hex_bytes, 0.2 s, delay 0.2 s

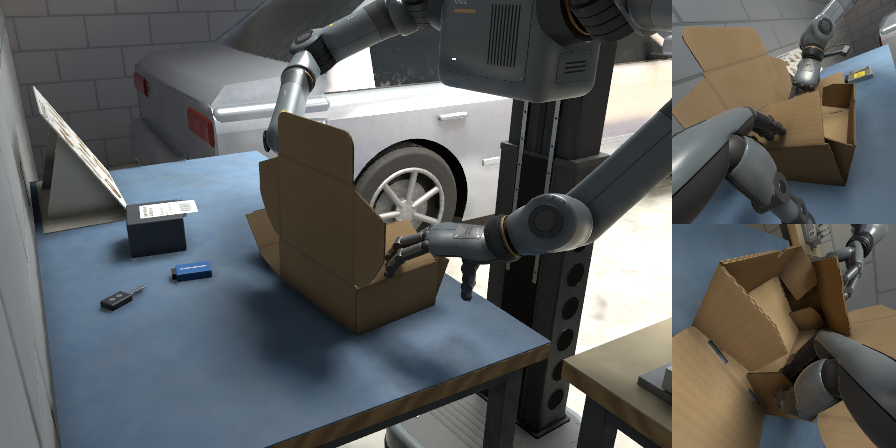R -61 452 992, -44 85 -27, 56 3 -83, 0, tips 15 37 123, 24 53 125, 6 50 124, -16 81 125. L 144 420 811, -26 90 34, 88 36 -30, 96, tips 17 13 122, 29 -105 124, 6 -112 123, -18 -107 121. Base. Camera 1306, 0 38 93, 100 1 0

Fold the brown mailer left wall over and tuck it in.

800800800800800800FF680080080080080080080080080080080080089386983691B7E36A700080080080080080080080083380E800800800800800800
